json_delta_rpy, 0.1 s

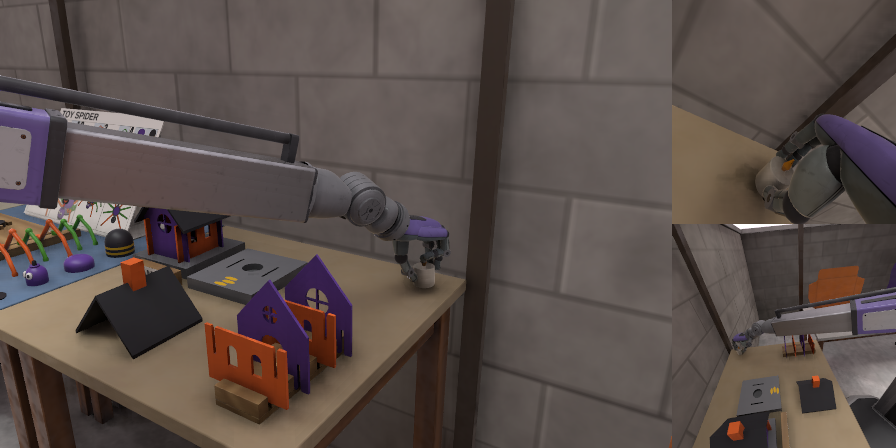R 643 -683 819, 21 -21 -96, 67 -68 29, 33, tips 16 22 122, 21 71 123, 4 69 122, -9 32 78, -18 32 70. Base. Camera -261 -657 1192, 94 14 -31, 14 -99 -1

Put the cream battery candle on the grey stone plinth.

{"arm": {"position": {"x": 2.7, "y": 4.9, "z": 8.9}, "rotation": {"roll": -0.5, "pitch": -0.4, "yaw": 0.0}, "grip": 0.18}}
